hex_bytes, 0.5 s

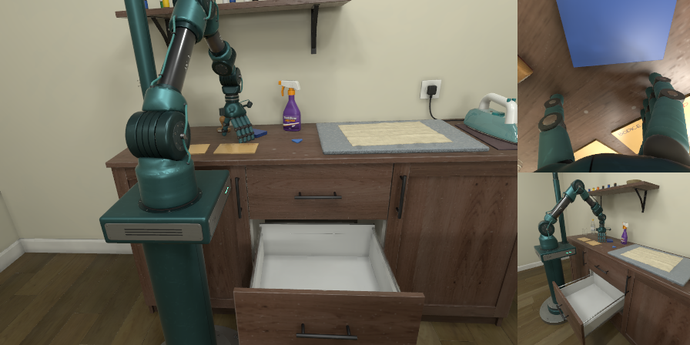R -126 392 1360, 0 100 1, 70 1 -71, 126, tips 0 -76 145, 35 74 147, 12 74 147, -12 74 147, -35 74 147. Camera 1209, -2 39 92, 100 6 0

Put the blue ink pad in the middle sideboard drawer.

89582167B7FD7F87C1000800800800800800800800800800800800800800800800
